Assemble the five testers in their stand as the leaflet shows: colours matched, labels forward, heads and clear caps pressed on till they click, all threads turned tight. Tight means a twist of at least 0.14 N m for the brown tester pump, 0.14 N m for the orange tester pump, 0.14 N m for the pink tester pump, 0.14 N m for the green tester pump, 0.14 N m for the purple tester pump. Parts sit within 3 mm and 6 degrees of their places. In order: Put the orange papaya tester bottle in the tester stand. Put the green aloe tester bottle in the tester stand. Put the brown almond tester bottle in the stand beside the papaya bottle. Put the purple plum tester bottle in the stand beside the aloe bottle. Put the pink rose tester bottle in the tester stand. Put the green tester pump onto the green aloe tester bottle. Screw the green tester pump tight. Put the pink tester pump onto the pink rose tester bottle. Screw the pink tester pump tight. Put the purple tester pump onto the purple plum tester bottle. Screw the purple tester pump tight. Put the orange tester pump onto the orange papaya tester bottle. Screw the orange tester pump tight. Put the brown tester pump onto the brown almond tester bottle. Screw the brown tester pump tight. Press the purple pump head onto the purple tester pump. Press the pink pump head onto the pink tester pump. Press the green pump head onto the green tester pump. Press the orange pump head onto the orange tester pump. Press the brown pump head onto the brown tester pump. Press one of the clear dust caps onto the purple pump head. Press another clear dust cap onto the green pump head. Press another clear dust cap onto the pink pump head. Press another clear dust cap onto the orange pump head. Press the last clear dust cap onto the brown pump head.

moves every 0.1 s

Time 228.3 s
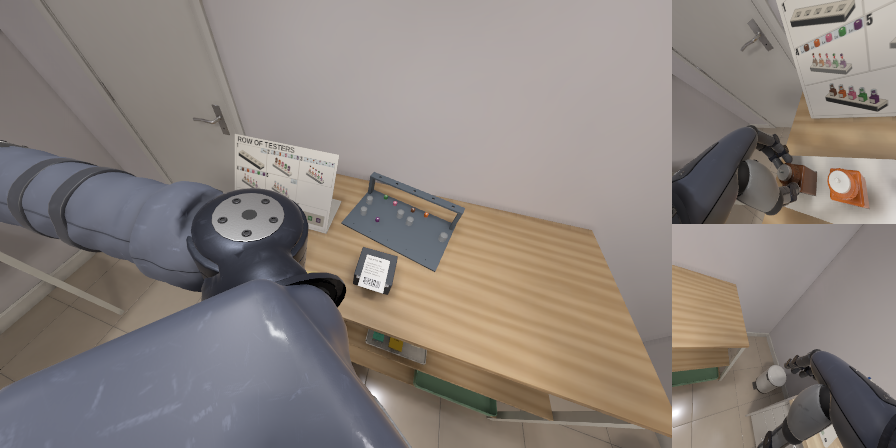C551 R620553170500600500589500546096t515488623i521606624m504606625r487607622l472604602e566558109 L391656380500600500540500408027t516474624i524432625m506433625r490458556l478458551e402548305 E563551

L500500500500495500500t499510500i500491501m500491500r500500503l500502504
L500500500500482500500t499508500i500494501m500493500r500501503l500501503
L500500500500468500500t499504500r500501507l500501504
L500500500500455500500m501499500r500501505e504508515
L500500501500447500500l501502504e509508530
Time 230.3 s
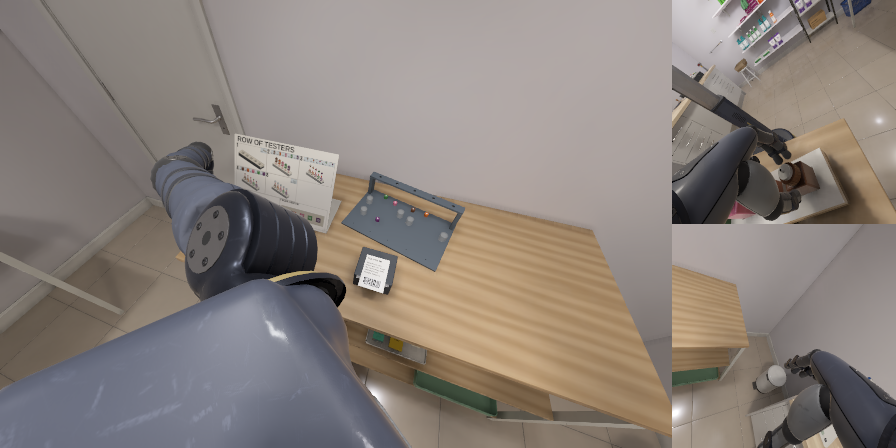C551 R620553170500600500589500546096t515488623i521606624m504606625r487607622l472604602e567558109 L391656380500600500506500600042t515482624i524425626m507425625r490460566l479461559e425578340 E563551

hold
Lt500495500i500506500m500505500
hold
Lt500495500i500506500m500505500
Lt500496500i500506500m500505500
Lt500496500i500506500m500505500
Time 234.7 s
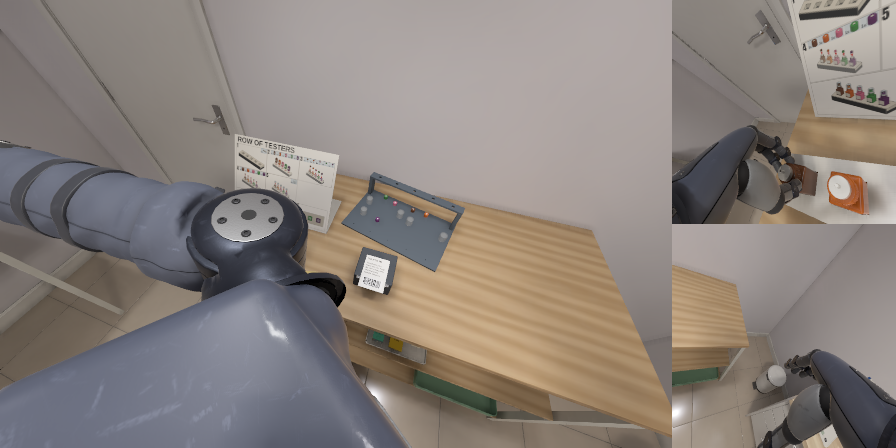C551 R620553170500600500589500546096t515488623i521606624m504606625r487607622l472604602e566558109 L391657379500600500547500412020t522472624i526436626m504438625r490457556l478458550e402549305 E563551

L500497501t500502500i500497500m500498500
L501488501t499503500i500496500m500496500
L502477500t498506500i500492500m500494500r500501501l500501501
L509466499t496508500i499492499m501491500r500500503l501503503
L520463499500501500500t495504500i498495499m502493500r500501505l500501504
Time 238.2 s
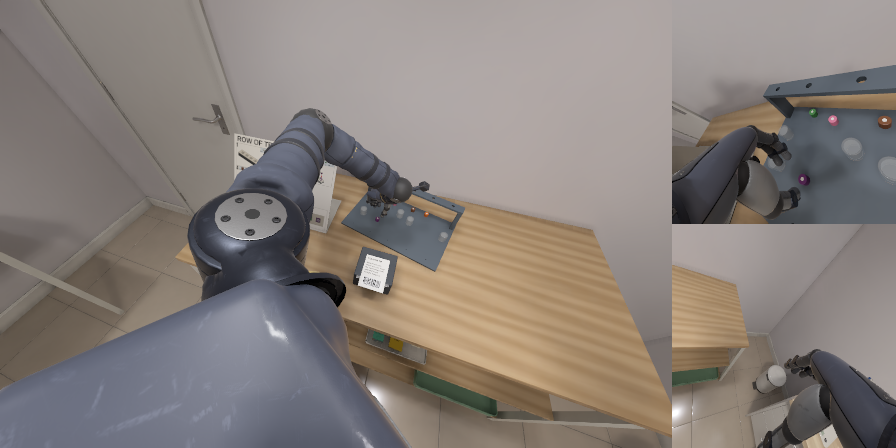C551 R620553170500600500589500546096t515488623i521606624m504606625r487607622l472604602e567558109 L544667401500600500528500404037t515479624i524427625m506427625r490460566l478461559e489567365 E563551

L498515500
L499505500500500500500
hold
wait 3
L500499500
hold
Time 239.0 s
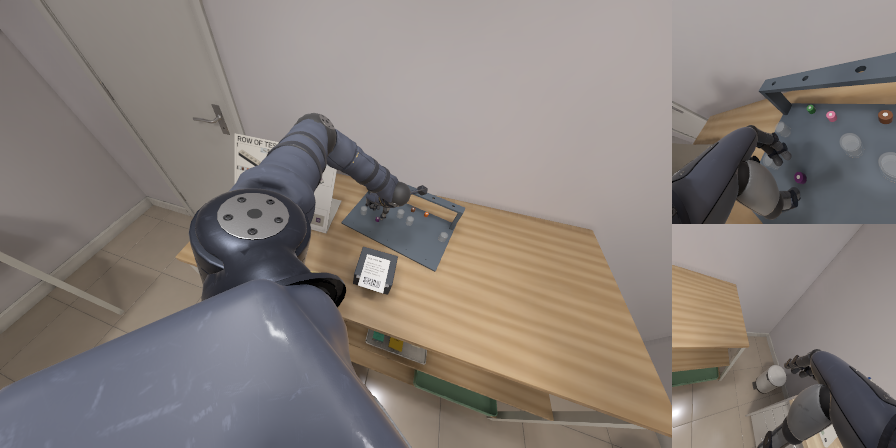C551 R620553170500600500589500546096t515488623i521606624m504606625r487607622l472604602e567558109 L544670401500600500528500404037t515479624i524427625m506427625r490460566l478461559e491569365 E563551

L500499500
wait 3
L501505500t500496500i500505500m500504500
L501510500
L501514500t500496500i500505500
L500515500i500501500m501500500
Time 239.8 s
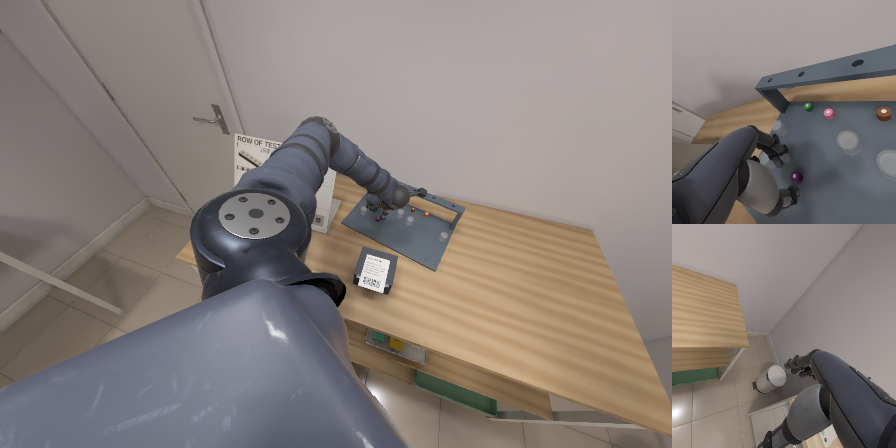C551 R620553170500600500589500546096t515488623i521606624m504606625r487607622l472604602e567558109 L544673402500600500528500404029t515475624i524432625m506431625r490460566l478461559e492571364 E563551

L500515500t501489498i499505499m500505499r500500498l500499499
L499514500t500498500i499502500m500501500r500501500l501500500
L499508500t501490498i499506499m500505499r500500498l501499499
Lt499505501i500498500m500499501r500500501l500500501
L500500500t499504501l500500501
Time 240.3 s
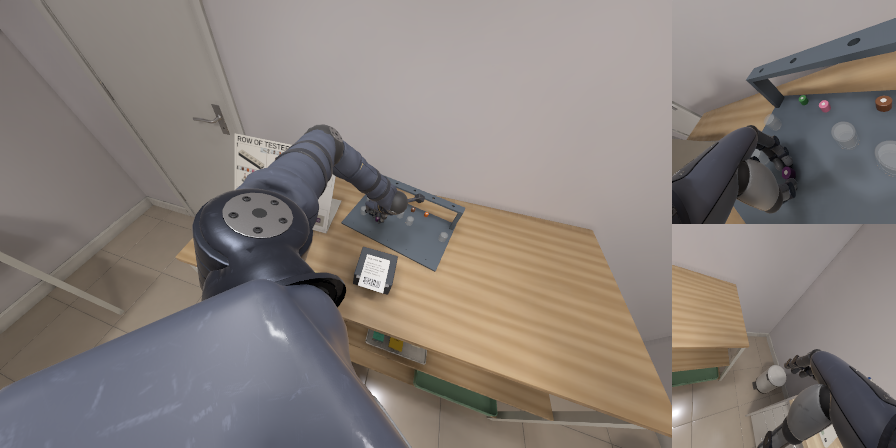C551 R620553170500600500589500546096t515488623i521606624m504606625r487607622l472604602e567558109 L544678401500600500528500404017t516468623i523436625m506434624r490460565l479461559e495575363 E563551

hold
Lt500498501i501503501m500503501
Lt500495500i500503500m500505500
Lt500494500i500504500m500505500
Lt500494500i500506500m500506500
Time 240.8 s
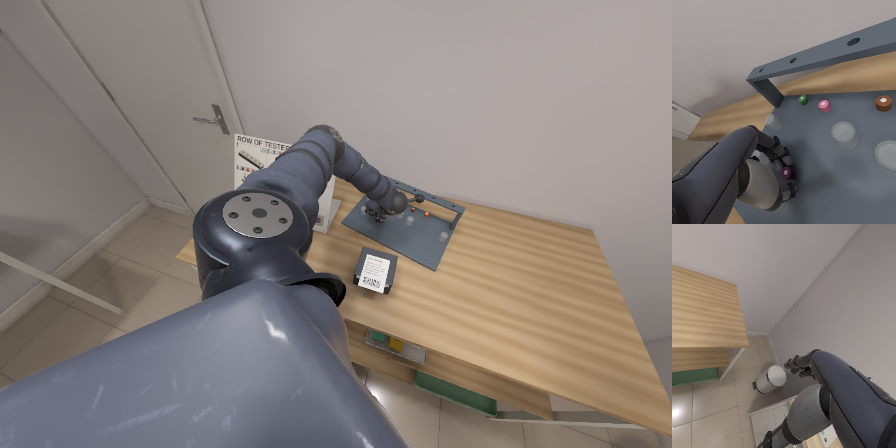C551 R620553170500600500589500546096t515488623i521606624m504606625r487607622l472604602e567558109 L544678401500600500528500404019t515469625i524436625m506436625r490460566l479461560e495575363 E563551

Li500504500m500505500
Lt500495500i500505500m500505500
Lt500500499i500506500m500500499
Lt500492497i499504499m500504498l500500499
Lt501484494i499506497m500507496r500500497l500500497
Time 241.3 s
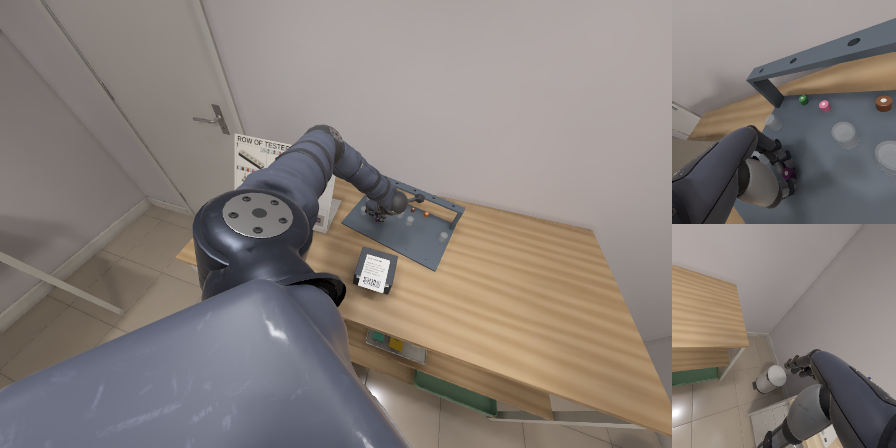C551 R620553170500600500589500546096t515488623i521606624m504606625r487607622l472604602e567558109 L544678401500600500528500404011t515467625i524442626m506440625r490460566l479461560e495575363 E563551

Ll501500497
L500498500r500500497
L499489500i498506498r500500497l501499497
L495479498500499500500
L480476491500497500500i498507498r500500497
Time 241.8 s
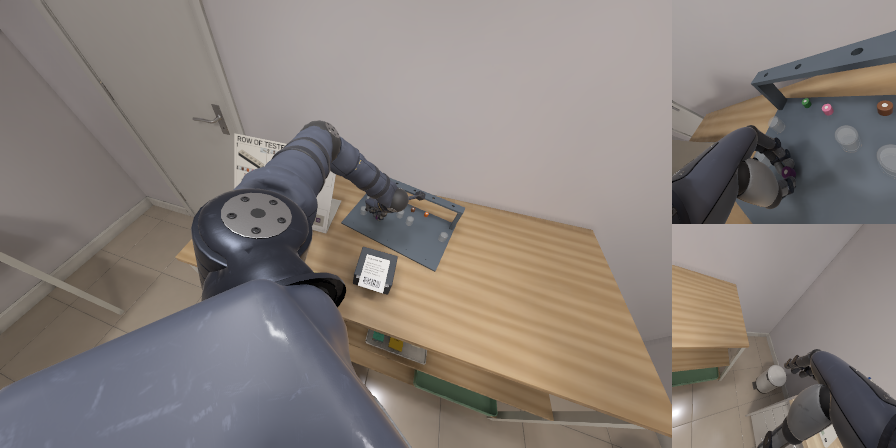C551 R620553170500600500589500546096t515488623i521606624m504606625r487607622l472604602e566558109 L543674401500600500529500404009t515464624i524441625m507441625r490460561l479460555e492572364 E563551

L464477485500495500500t502485495m499508497r500500497l500500498e463480506
L454480481500494501500t502483494i499509497l500500498e458482504
L452483480500494501500t502481493i498510496m499509496r500499497l500500498e457485501
L452485479500494501500l500499498e456488498
L453484480500493501500e455489495
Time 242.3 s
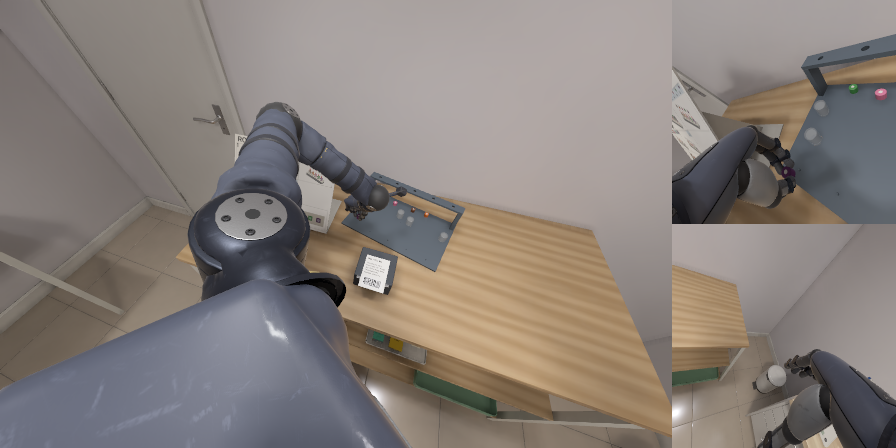C551 R620553170500600500589500546096t515488623i521606624m504606625r487607622l472604602e567558109 L521664391499600501538501408008t515464624i523441625m506441625r490459557l479460552e470564365 E563551

L453484480500493501500r500499499e455490492
L452483479500494501500e455490489
L452483479500494501500
L452484480500493500500r499499499l500499499
L452484480500493500500
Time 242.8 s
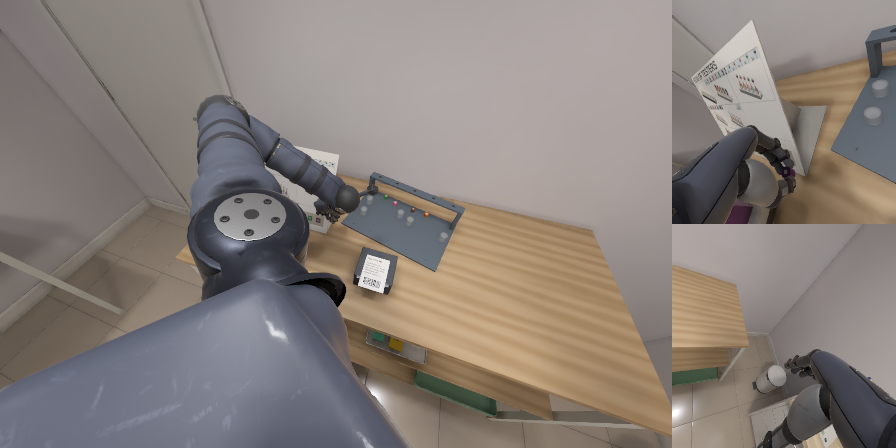C551 R620553170500600500589500546096t515488623i521606624m504606625r487607622l472604602e567558109 L499656382498600501548502412008t515464624i523441625m506441625r490458557l478459551e446558359 E563551

L453484480500494501500
L453484480500494501500e456491472
L453484480500494501500
L453484479500494501500t502484495i499508497m500507497r500499500
L455487480500494501500t501487496i499507498m500506498e466485464
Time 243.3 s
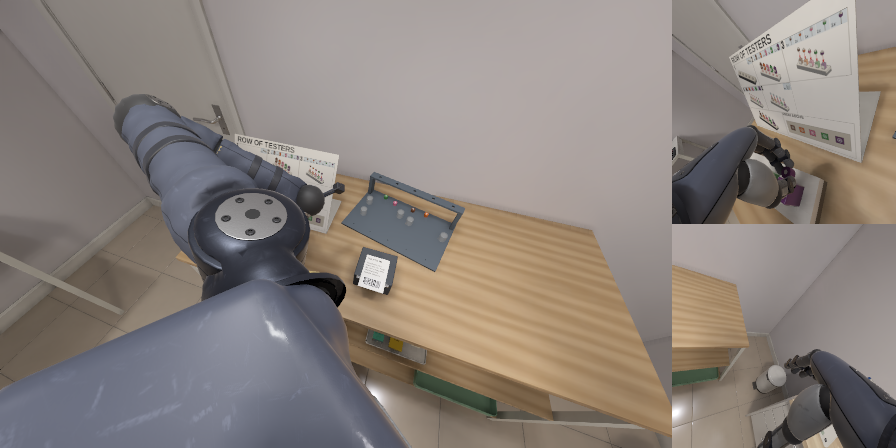C551 R620553170500600500589500546096t515488623i521606624m504606625r487607622l472604602e567558109 L471646369497600501559503419008t515464624i523441625m506441625r490458556l478458551e423551342 E563551

L469498487500495501500e480491478
L484509493e496498495
L495510498e500502501
L499505501e500501501
Le499500500
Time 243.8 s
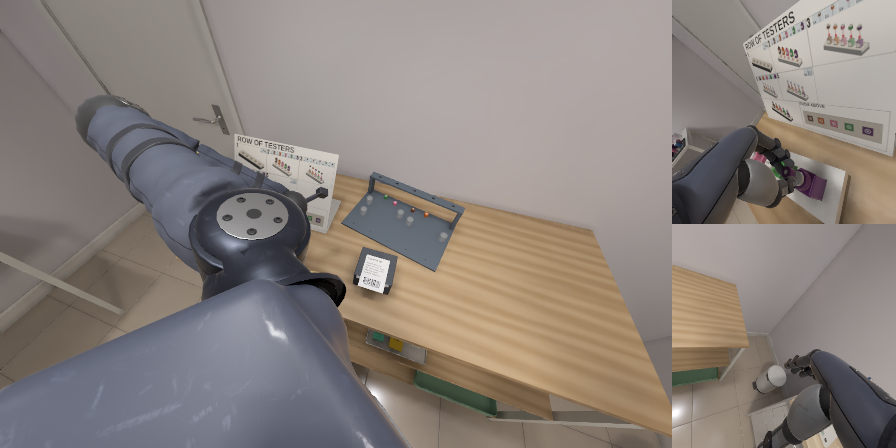C551 R620553170500600500589500546096t515488623i521606624m504606625r487607622l472604602e566558108 L462648365496600501562503422008t515464624i524441625m506441625r490457556l478458551e417550336 E563551

hold
hold
L500501498501500500500e506498505
L501504498503500501500e509498510
L502505499e508498510
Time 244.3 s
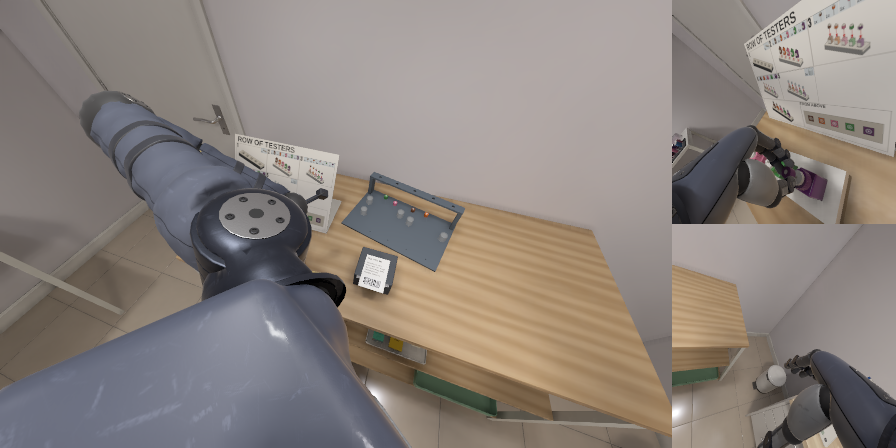C551 R620553170500600500589500546096t515488623i521606624m504606625r487607622l472604602e567558109 L462648365496600502562504422008t515464624i524441625m506441625r490457556l478458551e420549339 E563551

L501505500e507498508
hold
L499502499
Li499508497m500507497
hold
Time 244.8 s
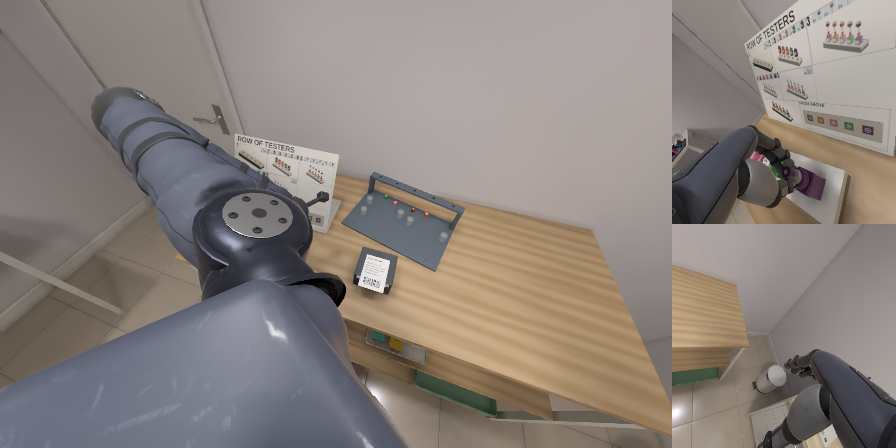C551 R620553170500600500589500546096t515488623i521606624m504606625r487607622l472604602e567558109 L462649365495600504562506422008t515464624i524441625m506441625r490457556l478458551e421549341 E563551

Lt501483494i498510496m500508496
L500504500
L500507500t502481493m500509496e509501508
L500509500e510499510
L500510500e509500509
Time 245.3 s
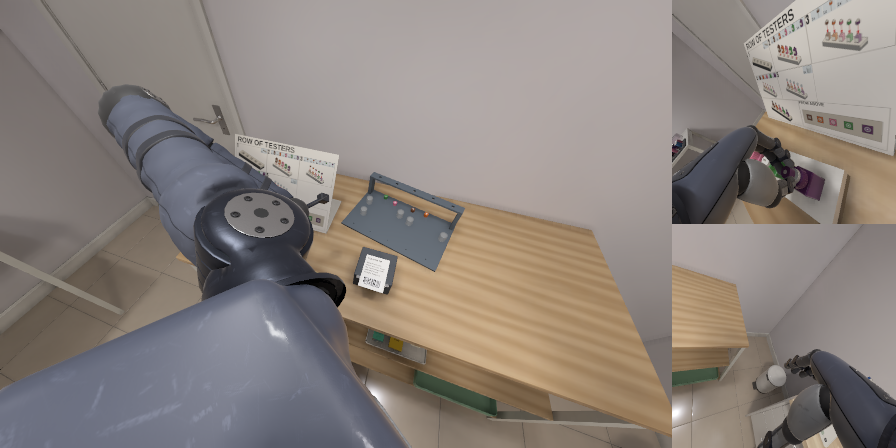C551 R620553170500600500589500546096t515488623i521606624m504606625r487607622l472604602e566558109 L462651365495600504562507422008t515464624i524441625m506441625r490457556l478458551e423548343 E563551

L500509501e509501508
Le508499507
L500502500
L500499500
L500496501
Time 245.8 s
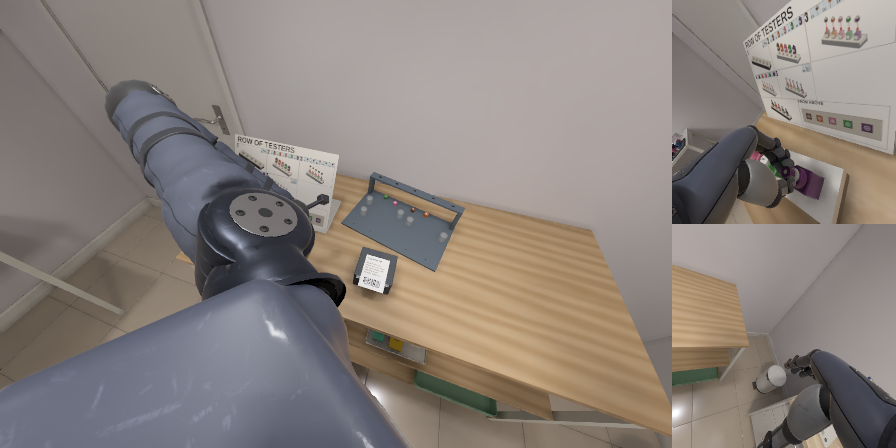C551 R620554170500600500589500546096t515488623i521606624m504606625r487607622l472604602e566558109 L462651365495600504562506422008t515464624i524441625m506441625r490457556l478458551e425547344 E563551

L500495501
L500495500
hold
hold
hold
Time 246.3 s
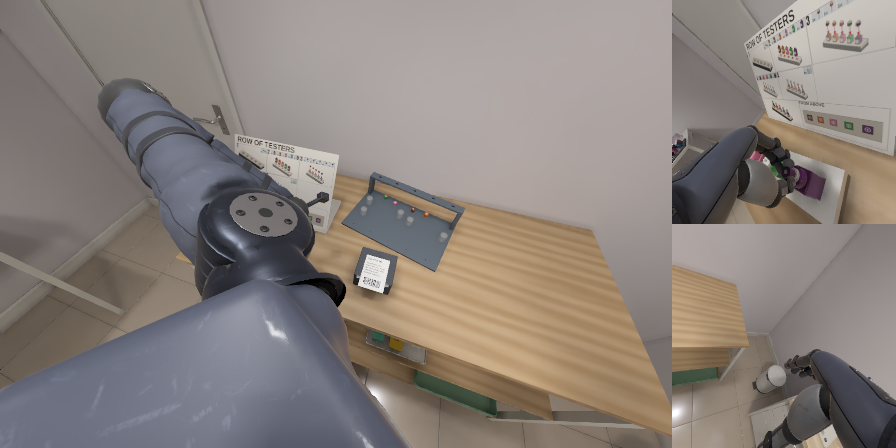C551 R620553170500600500589500546096t515488623i521606624m504606625r487607622l472604602e566558109 L462650365495600504562506422008t515464624i524441625m506441625r490457556l478458551e424546343 E563551

L500503501
L500506500
hold
hold
hold
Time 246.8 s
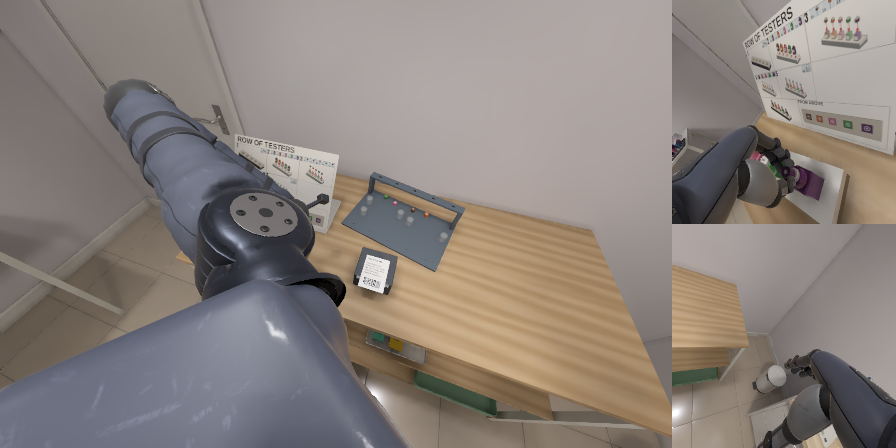C551 R620553170500600500589500546096t515488623i521606624m504606625r487607622l472604602e566558109 L462651365495600504562506422008t515464624i524441625m506441625r490457556l478458551e425547344 E563551

hold
Lt502486495i499508497m500507497
L500499500t501495499i499503499m500502499
Lt500501500i500499500m500499500
L500497500t500502500i500498500m500498500
L501488501t500503500i500497500m500497500
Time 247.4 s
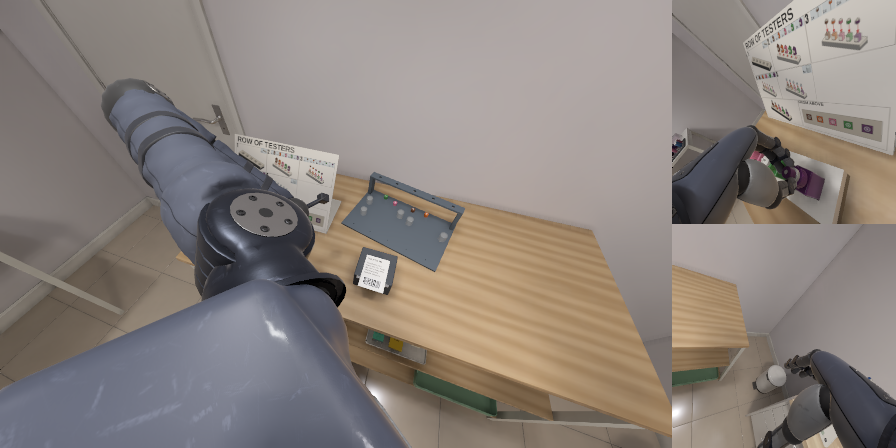C551 R620553170500600500589500546096t515488623i521606624m504606625r487607622l472604602e566558109 L462650365495600504562506422012t515466624i524439625m506439625r490457556l478458551e425547344 E563551

L505481503501499499500t500504500i500496500m500496500
L520487511502498495500t500507500i500493500m500493500r500502503l500502504
L536498519502497492500i500496500m500495500r500503504l500501503
L545506524502496490500r500501505l501502506
L547509525503496490500r500501503l501501502
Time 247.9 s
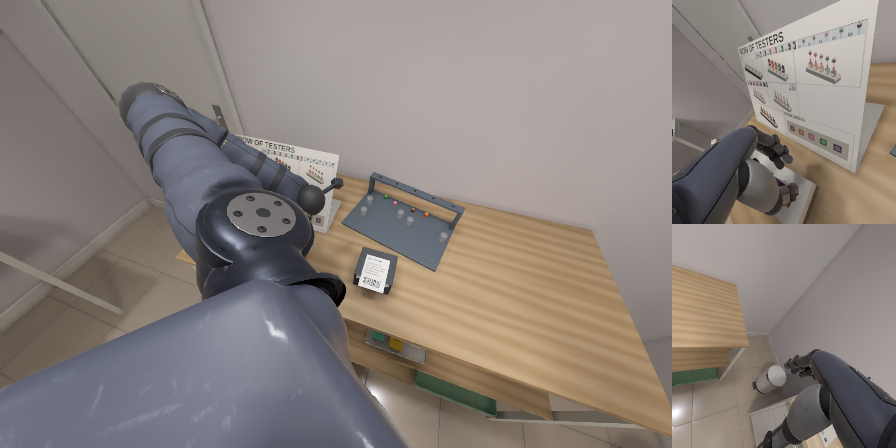C551 R620553170500600500589500546096t515488623i521606624m504606625r487607622l472604602e566558109 L478647373507599507567501425026t515473624i524433625m506433625r490459560l478460555e428549347 E563551

L546509524503497490500l501502503
L545508523503497490500i500499500r500500502l501501503
L545508523504496490500r500500502
L545509523504497490500r500500502
L545510524504497490500r500500502l500500501
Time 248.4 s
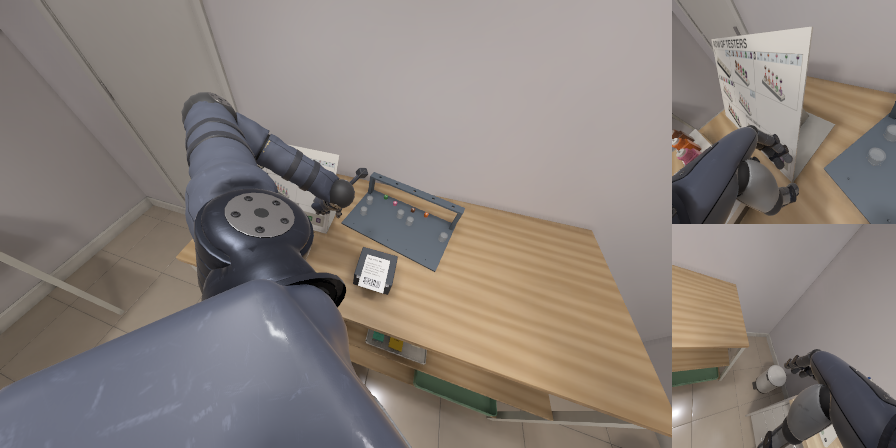C551 R620553170500600500589500546096t515488623i521606624m504606625r487607622l472604602e566558109 L502652387524596514570493429026t515474624i524432625m506433625r490460564l479461558e443557358 E563551

L545510524504497490500r500500502
L546509523505497490500r500500502l500499501
L545509523505498491500
L545509523505498491500e538510510
L545509523505498491500e539509508
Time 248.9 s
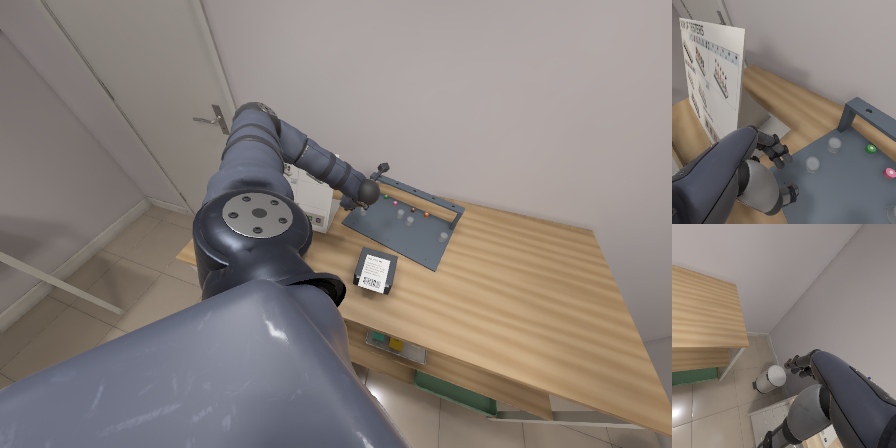C551 R620553170500600500589500546096t515488623i521606624m504606625r487607622l472604602e567558109 L527657400539589524572487432026t515474624i524432625m506433625r490460566l479461560e462564364 E563551

L546508524505498491500e537512505
L545510523505498491500
L545510523506498491500
L545510523506498491500
L544510523506498492500
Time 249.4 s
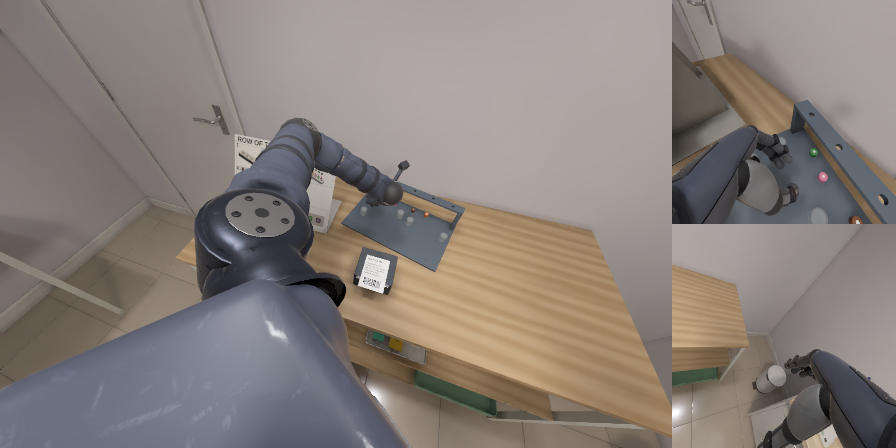C551 R620553170500600500589500546096t515488623i521606624m504606625r487607622l472604602e566558109 L550662411551580532572482433026t515474624i524432625m506433625r490460566l479461560e482572365 E563551

L542510521505498493500
L532512516504499495500
L520514511
L508509506
L501503502
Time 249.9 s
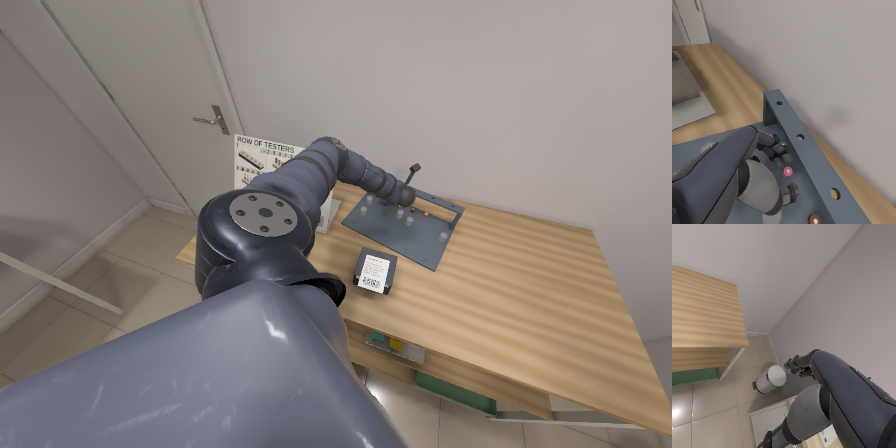C551 R620554170500600500589500546096t515488623i521606624m504606625r487607622l472604602e566558109 L565667419556574537571480433026t515474624i524432625m506433625r490460566l479461560e497580361 E563551

hold
hold
L504505503
L509510506
L511512506
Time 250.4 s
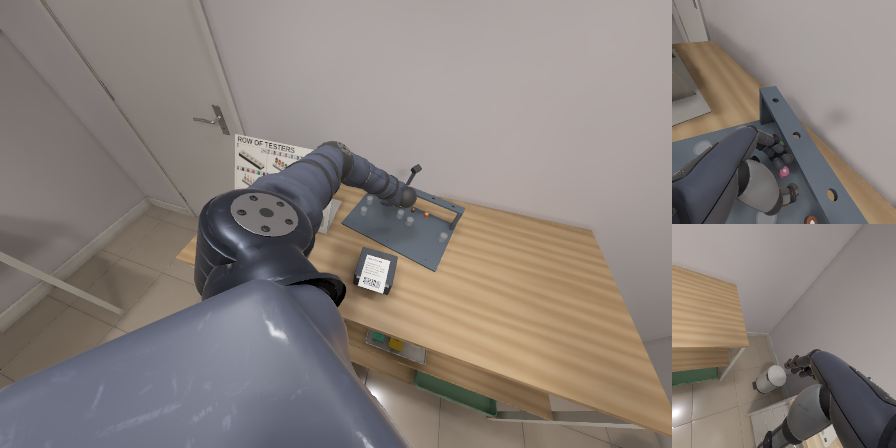C551 R620553170500600500589500546096t515488623i521606624m504606625r487607622l472604602e566558109 L567669421556574537571480433026t515474624i524432625m506433625r490460566l479461560e500582360 E563551

L509512505
L505510503
L502508501
L500505500
L498503499
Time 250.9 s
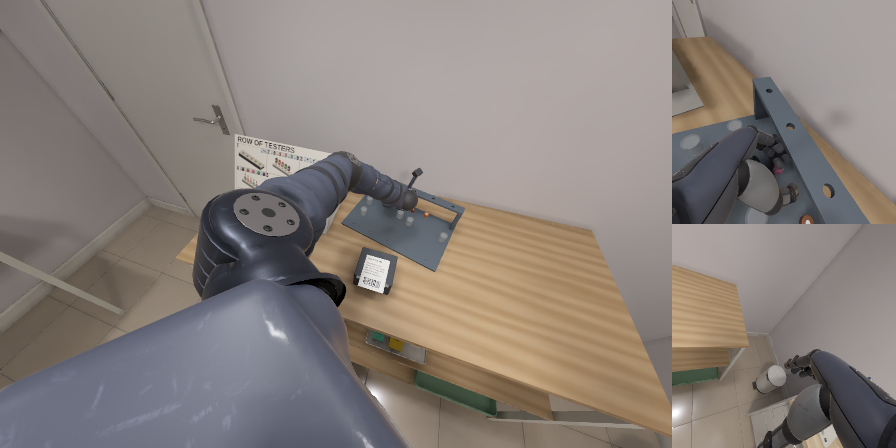C551 R620553170500600500589500546096t515488623i521606624m504606625r487607622l472604602e566558109 L569674422556574538571480433026t515474624i524432625m506433625r490460566l479461560e505586357 E563551

L494502497
L489502494
L485501493
L483501493e486492508
L483501493m500498501
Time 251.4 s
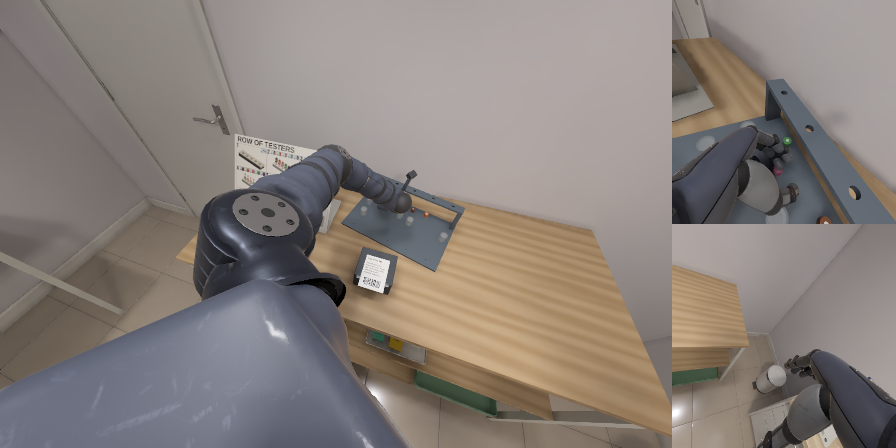C551 R620553170500600500589500546096t515488623i521606624m504606625r487607622l472604602e566558109 L564674420556574538571481433026t515474624i524432625m507434625r490460566l479461560e500584359 E563551

L484501492
L486501492m499497501
L487501493
L491500496
L495498499m500497501
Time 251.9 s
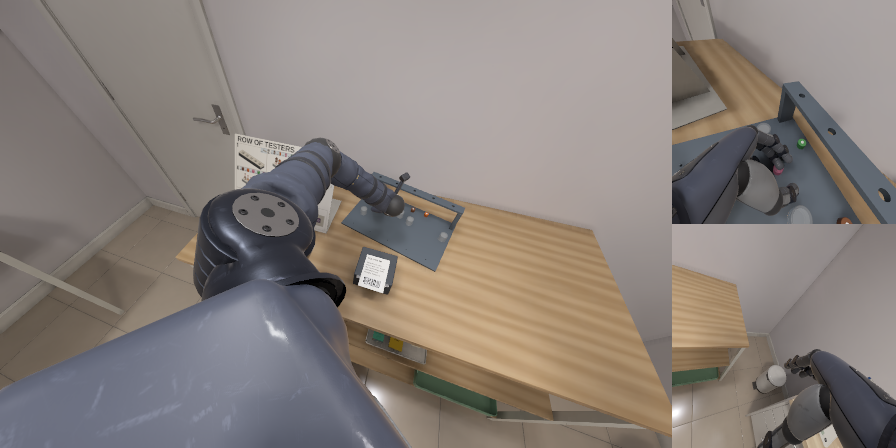C551 R620553170500600500589500546096t515488623i521606624m504606625r487607622l472604602e567558109 L557673416556574538571481433026t515474624i524432625m506433625r490460566l479461560e493581362 E563551

L499493500
L500489501
Lm500501500
L500497500
hold
hold
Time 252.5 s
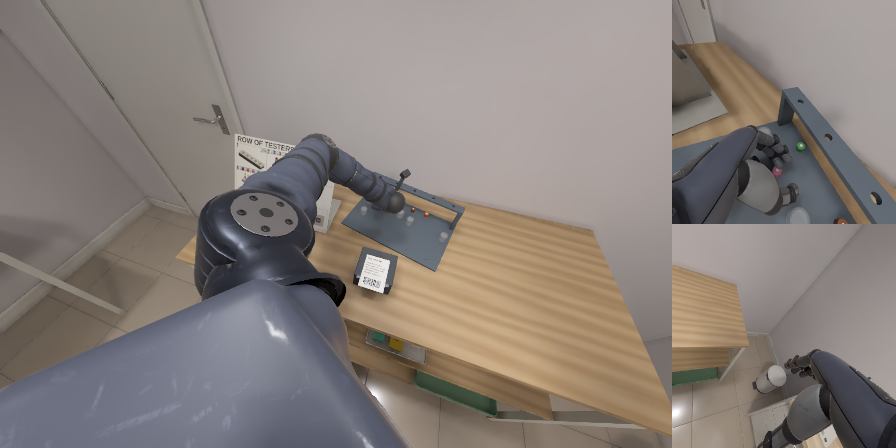C551 R620553170500600500589500546096t515488623i521606624m504606625r487607622l472604602e567558109 L557670416556574538571480433027t515474624i524432625m506432626r490460566l479461560e492579362 E563551

L499493502496503504500
L498486503493506510500
L498485504490510516500
L498491504488513521500
L499494505488514524500
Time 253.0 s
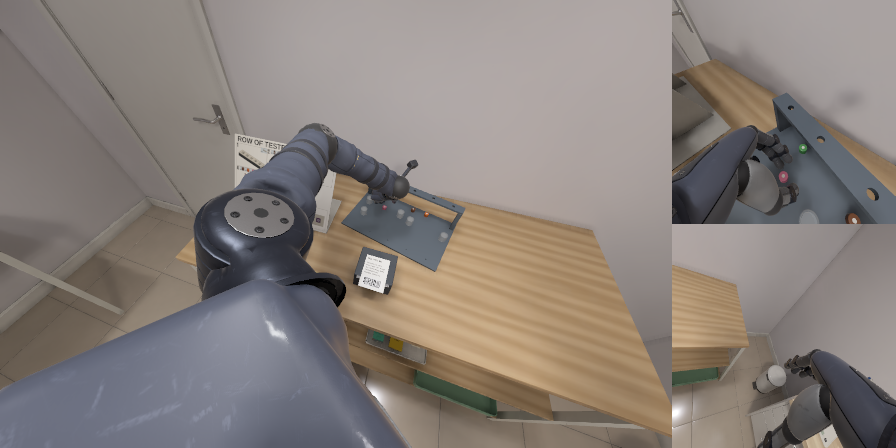C551 R620553170500600500589500546096t515488623i521606624m504606625r487607622l472604602e567558109 L556666417542589520566486426027t515474624i524432625m506432626r490460566l479461560e492574364 E563551

L500497504490516525500
L500499504492517526500
L499501504494516525500
L499508502496512518500
L499513501499507510500
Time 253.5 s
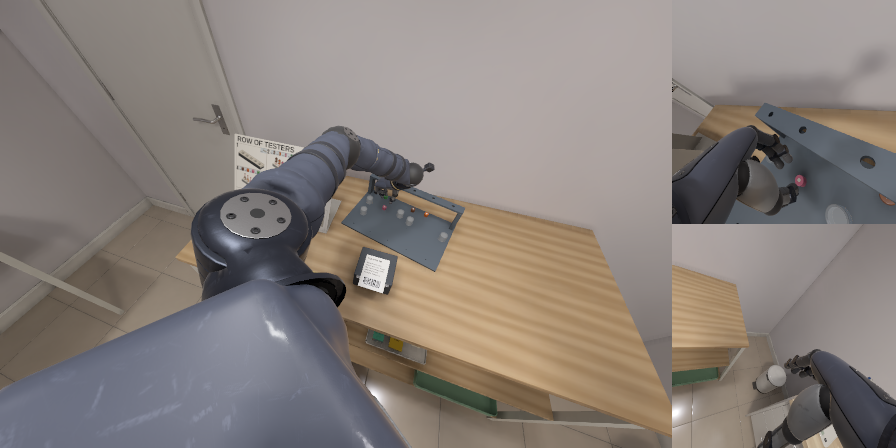C551 R620553170500600500589500546096t515488623i521606624m504606625r487607622l472604602e566558109 L554667418504600500547498412027t515474624i524432625m506432626r490460566l479461560e505575361 E563551

L499511500500503505500
hold
hold
hold
L500509500
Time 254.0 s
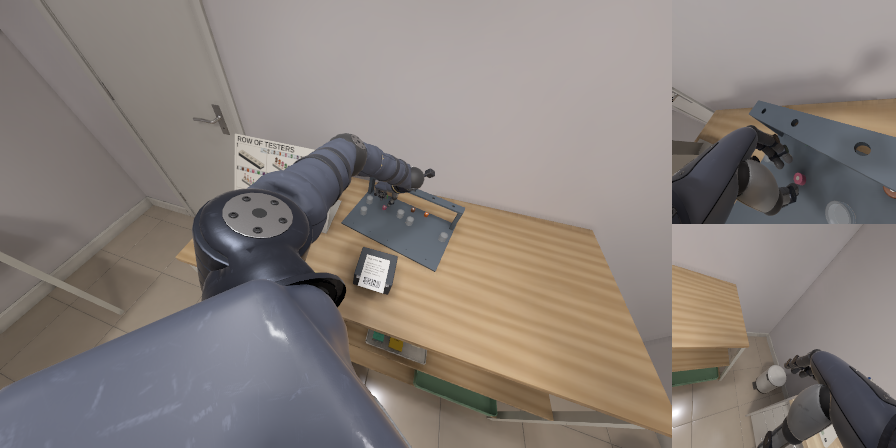C551 R620553170500600500589500546096t515488623i521606624m504606625r487607622l472604602e567558109 L553670418500600500545500411027t515474624i524432625m506432626r490460566l479461560e507577359 E563551

L500518499
L500522498
L500519499
L500512500
hold
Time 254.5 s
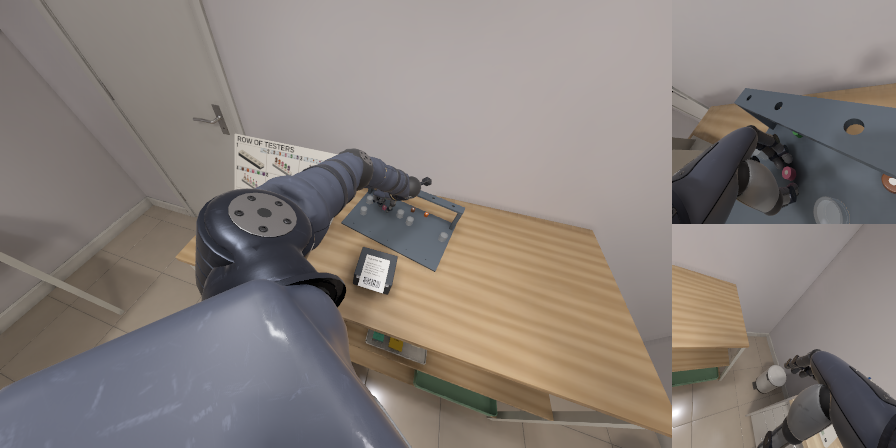C551 R620553170500600500589500546096t515488623i521606624m504606625r487607622l472604602e566558109 L553679418500600500545500411027t515474624i524432625m506432626r490460566l479461560e511584355 E563551

hold
hold
Lt500495500i500504500m500506499
hold
hold
Lt500496500i500504500m500504500
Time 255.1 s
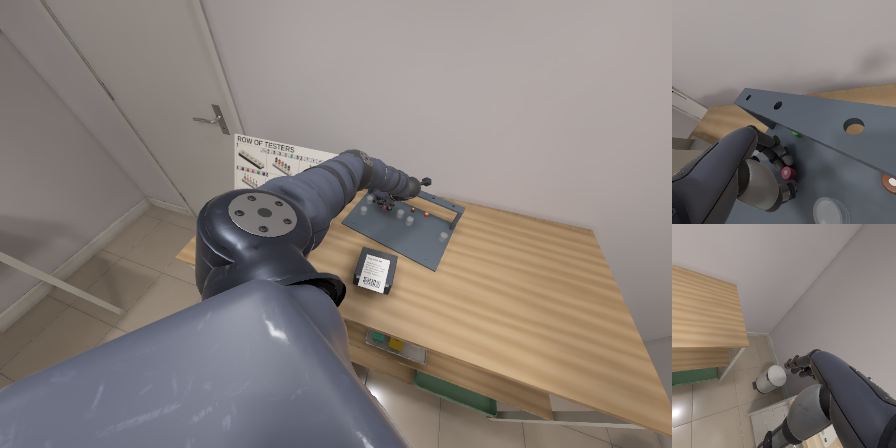C551 R620553170500600500589500546096t515488623i521606624m504606625r487607622l472604602e566558109 L553679418500600500545500411018t515469624i524436625m506437625r490460566l479461560e511584355 E563551

Lt500496500i500504500m500504500
Lt500496500i500504500
Lt500496500i500504500m500504500
Lt500501500i500504500m500499500
Lt500498499i499500500m501500500
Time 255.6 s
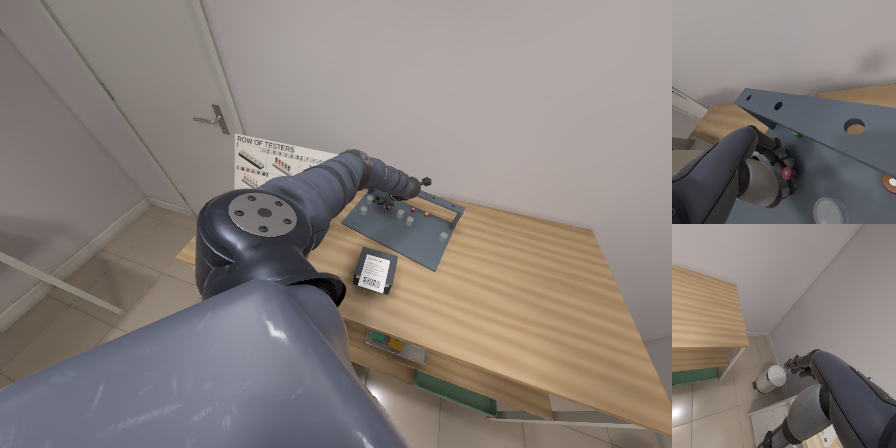C551 R620553170500600500589500546096t515488623i521606624m504606625r487607622l472604602e567558109 L553679418500600500545500411011t515466625i524440625m506441625r490460566l479461560e511584355 E563551

Lt501490497i499502499m500503498r500500499l500500499
Lt502482494i498505498m500507497r500500497l500500497
Lt501485495l501500497
L500494500t501488496i499507497r500500497
L500483500r500500497l501499498
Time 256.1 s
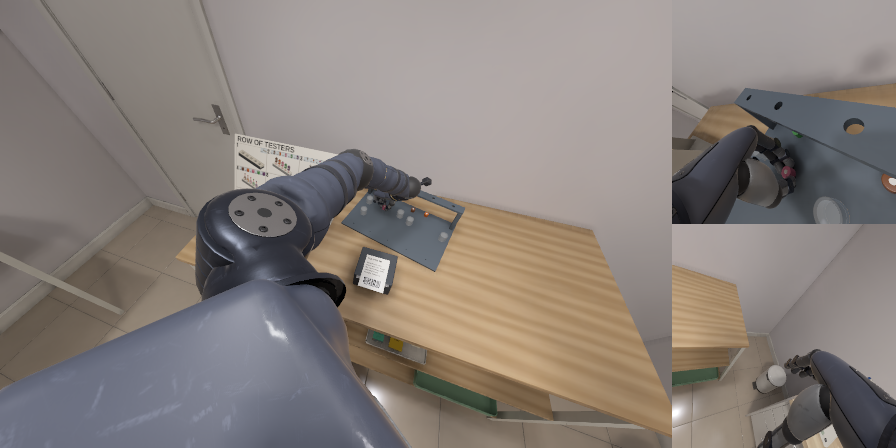C551 R620553170500600500589500546096t515488623i521606624m504606625r487607622l472604602e567558109 L553679418500600500545500411009t516464624i524440625m506440625r490460563l479461557e511584356 E563551

L498468500l500500498
L495456498i499506498r500500497l500500498
L487452494t501487496i498507498m499507497r500499497l500500498
L476456489t501485495m499508497l500499498
L464467484t501483494i498509497m499509496r500499497l500499498
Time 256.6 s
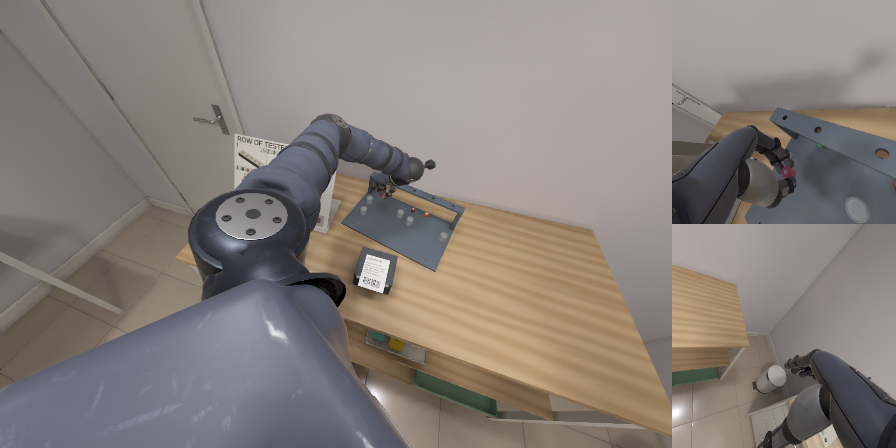C551 R620553170500600500589500546096t515488623i521606624m504606625r487607622l472604602e566558109 L548657415500600501545501411009t515464624i524440625m506441625r490459559l479460554e495568364 E563551

L456479480500499500500t501482493m500509496l500499498e449478508
L451489478r500499498
L450494477499499501500l500499499
L450495477499499501500
L451495477
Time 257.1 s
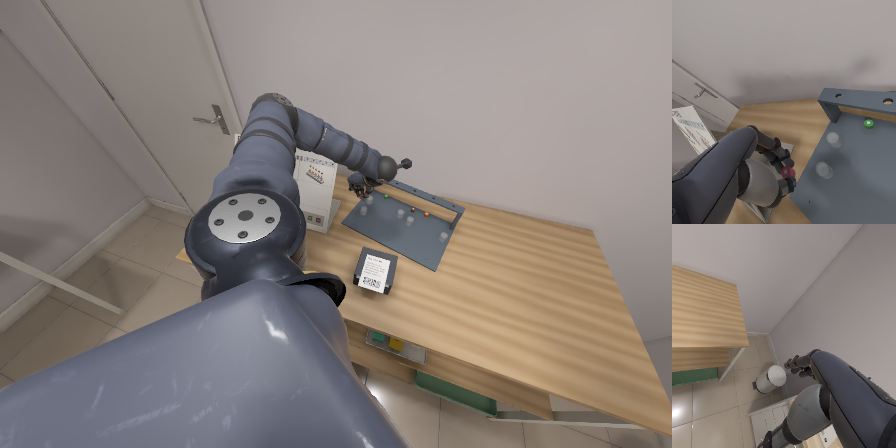C551 R620553170500600500589500546096t515488623i521606624m504606625r487607622l472604602e567558109 L524650404499600501546501411008t516464624i524441625m506441625r490458556l478458551e468560365 E563551

L450495477500499501500
L450495477500498501500
L450495478
L450495479
L450495480499499501500
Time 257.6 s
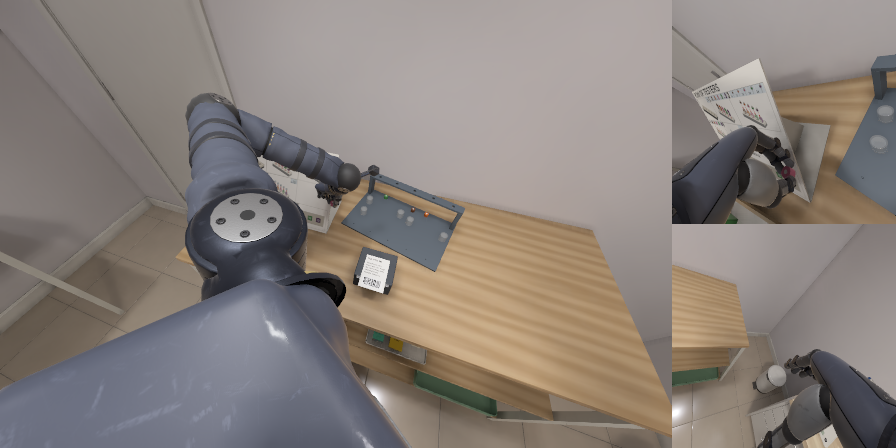C551 R620553170500600500589500546096t515488623i521606624m504606625r487607622l472604602e567558109 L500647393499600501548502412008t516464624i524441625m506441625r490458556l478458551e442557357 E563551

L449495481e454493472
L449494482500499500500e453493466
L448494483500498500500e457493462
L448494484t500483494r499499499e462487461
L447494485500499501500e466485459
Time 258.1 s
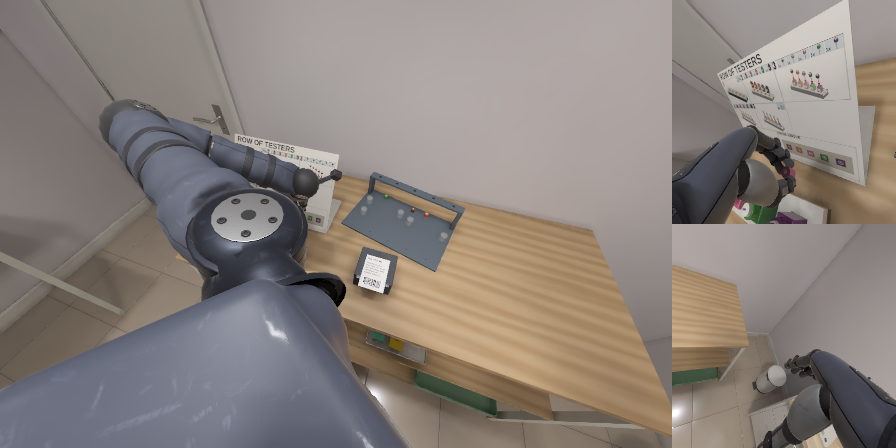C551 R620553170500600500589500546096t515488623i521606624m504606625r487607622l472604602e567558109 L470644382498600501550502413008t516464624i524441625m506441625r490458556l478458551e419552338 E563551

L448493487500499501500e469484457
L448493488500499501500e473482456
L447493489500499501500e478479457
L447493489500498501500e483479459
L448498489e487483462
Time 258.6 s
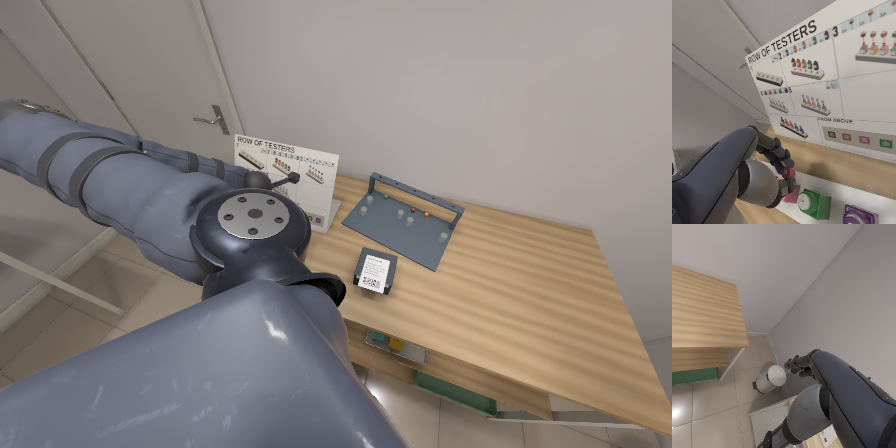C551 R620553170500600500589500546096t515488623i521606624m504606625r487607622l472604602e566558109 L444641376497600501551502414008t515464624i524441625m506441625r489457556l478458551e406542315 E563551

L452506490e494484475
L464513492500499500500e499490491
L482520496e500503503
L496519500
L501510501
